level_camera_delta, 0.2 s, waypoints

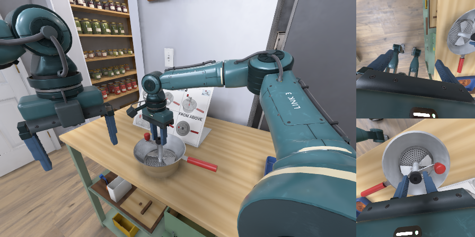R -69 327 456, 1 100 -1, -75 2 66, 38. L -194 201 244, 0 100 0, 78 0 63, 110. Base. Camera 452, 0 47 88, 100 0 0

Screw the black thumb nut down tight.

R501500500499407501500 L500500500 B500500500
